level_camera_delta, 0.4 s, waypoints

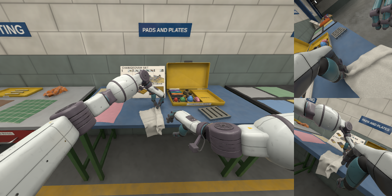R 139 398 397, -26 87 43, -26 -49 83, 53, tips 21 21 153, 30 94 154, 6 94 154. L 79 424 645, 0 100 1, -100 0 1, 0, tips 18 -53 153, 33 -59 154, 7 -63 155. Base. Camera 1301, 0 48 88, 100 0 0

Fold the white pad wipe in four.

R505507507516484504499t500500500i501500500m500500500 L500501500500500501500t506474489i495516493m500511494 B500500500
